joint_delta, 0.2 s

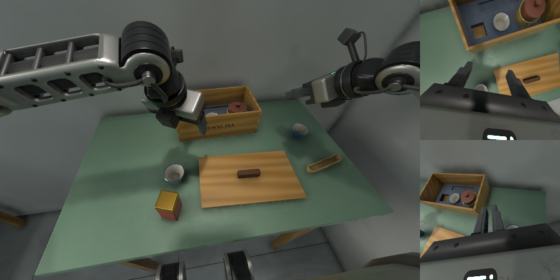R joints 73 87 -74 125 -110 43 25, 473 -295 159, 71 29 -64, 38 -93 0, 10. L joints 88 23 -83 112 -108 85 59, 423 -1 129, 32 -18 -93, -49 -87 0, 76. Torso joints 326. Base. Head -9 49. Camera 117 -11 416, 65 -10 -75, -15 -99 0

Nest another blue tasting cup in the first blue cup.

R500500500500499501501501 L490567501632480510558503 B500500500
